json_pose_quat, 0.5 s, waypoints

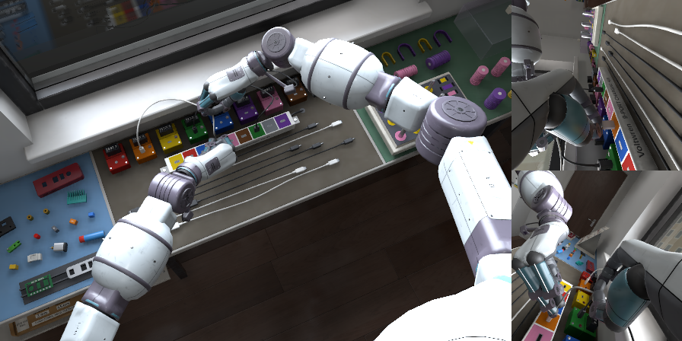R 770 22 140, 0 47 -88, 0 88 47, 0, tips 24 49 134, 28 65 136, 9 56 79. L 714 36 69, 76 -17 -63, 10 98 -15, 0, tips 18 -51 152, 24 -71 156, 9 -56 79. Base. Camera 148 151 1299, 34 -14 -93, -39 -92 0
{"right": {"position": [0.770, 0.022, 0.140], "rotation": [0.000, 0.000, -0.970, -0.242], "gripper": 0.000, "thumb": [0.024, 0.049, 0.134], "index": [0.028, 0.065, 0.136], "middle": [0.009, 0.056, 0.079]}, "left": {"position": [0.714, 0.036, 0.069], "rotation": [0.420, 0.014, 0.903, -0.089], "gripper": 0.000, "thumb": [0.018, -0.051, 0.152], "index": [0.024, -0.071, 0.156], "middle": [0.009, -0.056, 0.079]}, "base": [0.000, 0.000, 0.000]}

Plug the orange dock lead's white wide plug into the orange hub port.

{"right": {"position": [0.774, 0.023, 0.141], "thumb": [0.026, 0.060, 0.127], "index": [0.031, 0.054, 0.129], "middle": [0.009, 0.056, 0.078]}, "left": {"position": [0.715, 0.039, 0.058], "rotation": [0.414, 0.015, 0.906, -0.082], "thumb": [0.022, -0.056, 0.151], "index": [0.026, -0.060, 0.154], "middle": [0.009, -0.055, 0.079]}}
